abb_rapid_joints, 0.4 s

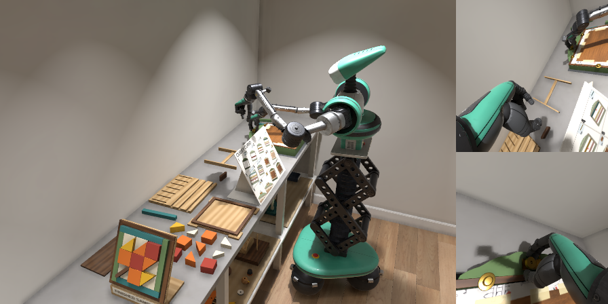R joints 52 23 -39 65 14 -73 52, 660 -256 73, -1 0 -100, 88 -47 0, 26, tips 13 24 124, 24 66 125, 6 66 125, -10 43 57, -22 42 52. L joints 77 58 -48 98 84 -81 1, 532 237 350, 0 0 -100, -82 57 0, 20, tips 15 -22 124, 15 -71 125, 6 -43 74, -10 -41 66, -21 -39 60. Torso joints 303. Base. Camera -193 2071 1089, 37 -82 -43, -91 -41 0
T_ROB_R: MoveAbsJ [51.6,23.4,-39.2,65.3,14.1,-73.0,52.3], vmax, fine, tool0;
T_ROB_R: g_MoveTo 26.1;
T_ROB_R: Set_thumb [12.6,24.5,124.2];
T_ROB_R: Set_index [24.1,65.6,125.3];
T_ROB_R: Set_middle [6.4,65.5,125.2];
T_ROB_R: Set_ring [-10.2,42.5,56.9];
T_ROB_R: Set_little [-21.9,42.0,51.7];
T_ROB_L: MoveAbsJ [77.4,57.7,-48.5,98.3,83.8,-81.2,1.3], vmax, fine, tool0;
T_ROB_L: g_MoveTo 19.8;
T_ROB_L: Set_thumb [15.2,-22.5,124.3];
T_ROB_L: Set_index [14.9,-71.2,125.5];
T_ROB_L: Set_middle [6.4,-43.4,74.0];
T_ROB_L: Set_ring [-9.9,-40.5,65.7];
T_ROB_L: Set_little [-21.0,-38.7,60.0];
Set_torso [303.3];
Set_base [0.0,0.0,0.0];

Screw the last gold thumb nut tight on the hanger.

T_ROB_R: MoveAbsJ [53.3,30.9,-38.3,59.6,54.9,-56.8,-12.1], vmax, fine, tool0;
T_ROB_R: g_MoveTo 27.3;
T_ROB_R: Set_thumb [14.4,25.0,124.2];
T_ROB_R: Set_index [24.2,67.3,125.3];
T_ROB_R: Set_middle [6.4,67.8,125.2];
T_ROB_R: Set_ring [-10.1,41.7,62.1];
T_ROB_R: Set_little [-21.3,39.3,57.3];
T_ROB_L: g_MoveTo 19.6;
T_ROB_L: Set_thumb [15.4,-22.8,124.3];
T_ROB_L: Set_index [14.8,-71.6,125.5];
T_ROB_L: Set_middle [6.4,-43.5,74.2];
T_ROB_L: Set_ring [-10.0,-40.6,65.0];
T_ROB_L: Set_little [-20.7,-38.6,60.0];
Set_base [-0.1,0.0,0.0];
